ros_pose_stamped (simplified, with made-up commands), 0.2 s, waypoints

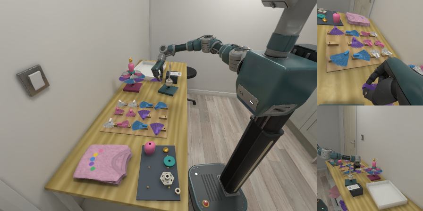R 413 -517 136, -15 26 -96, 79 61 4, 1, tips 15 35 124, 16 57 125, 7 45 65, -10 41 58, -22 41 53. Base. Camera 534 480 634, -9 -80 -60, -99 10 2
pose: {position: {x: 0.4129, y: -0.5172, z: 0.1359}, orientation: {x: -0.434, y: -0.888, z: -0.084, w: 0.123}}
gripper: {position: 0.0012}
thumb: {thumb_x: 0.0150, thumb_y: 0.0349, thumb_z: 0.1242}
index: {index_x: 0.0160, index_y: 0.0575, index_z: 0.1250}
middle: {middle_x: 0.0065, middle_y: 0.0448, middle_z: 0.0651}
ring: {ring_x: -0.0103, ring_y: 0.0414, ring_z: 0.0582}
little: {little_x: -0.0217, little_y: 0.0408, little_z: 0.0529}
base: {forward: 0.0000, left: 0.0000, turn_left: 0.000}

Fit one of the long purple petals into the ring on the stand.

pose: {position: {x: 0.3786, y: -0.5692, z: 0.1442}, orientation: {x: -0.491, y: -0.858, z: -0.092, w: 0.119}}
gripper: {position: 0.0000}
thumb: {thumb_x: 0.0159, thumb_y: 0.0392, thumb_z: 0.1227}
index: {index_x: 0.0162, index_y: 0.0524, index_z: 0.1239}
middle: {middle_x: 0.0065, middle_y: 0.0439, middle_z: 0.0662}
ring: {ring_x: -0.0097, ring_y: 0.0411, ring_z: 0.0587}
little: {little_x: -0.0212, little_y: 0.0408, little_z: 0.0528}
